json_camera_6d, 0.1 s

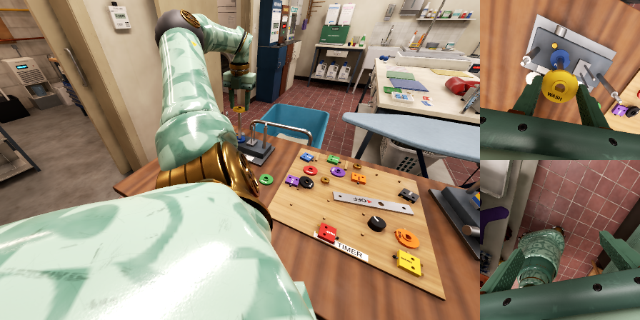R 389 437 -66, 0 78 62, 12 62 -78, 110. L -2 -213 709, 0 78 62, 93 23 -28, 50. Base. Head 83 38. Camera 476, 0 -78 -62
{"right": {"position": [0.389, 0.437, -0.066], "rotation": [0.993, -0.074, 0.093, 0.119, 0.617, -0.778], "gripper": 0.110}, "left": {"position": [-0.002, -0.213, 0.709], "rotation": [0.361, -0.579, 0.731, 0.933, 0.225, -0.282], "gripper": 0.050}, "base": [0.000, 0.000, 0.000], "head": [1.452, 0.670]}

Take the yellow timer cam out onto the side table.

{"right": {"position": [0.389, 0.437, -0.066], "rotation": [0.993, -0.074, 0.093, 0.119, 0.617, -0.778], "gripper": 0.110}, "left": {"position": [0.002, -0.201, 0.694], "rotation": [0.353, -0.587, 0.729, 0.936, 0.223, -0.273], "gripper": 0.047}, "base": [0.000, 0.000, 0.000], "head": [1.451, 0.670]}
